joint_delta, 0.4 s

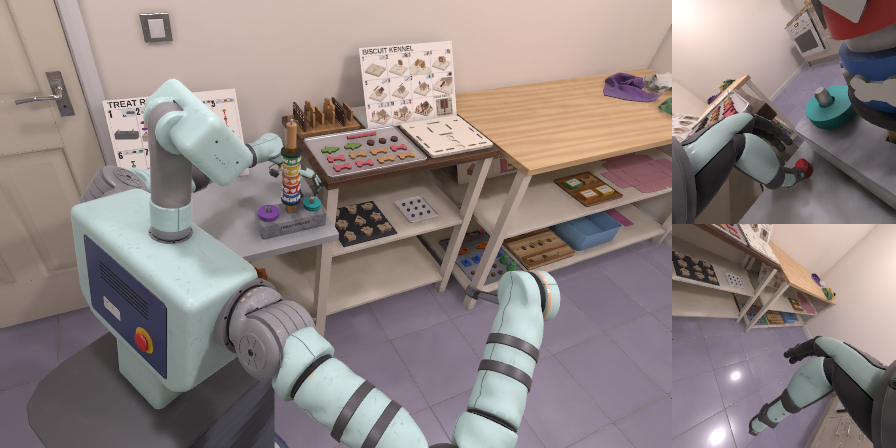R joints -10 83 42 109 110 -90 39, 430 -499 267, 0 0 -100, 100 0 0, 81, tips 13 -10 103, 18 89 104, 3 90 105. L joints 65 35 -28 40 106 -68 -29, 694 230 46, 1 -20 -98, -73 67 -14, 33, tips 13 -17 104, 20 -62 106, 5 -62 105. Torso joints 188. Base. Camera -212 -526 942, 62 43 -65, 62 -78 8

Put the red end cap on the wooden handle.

R501501499499500501500500t500500500i500500500 L507481511449506506455501t500501500i500500500m500500500 B500500500
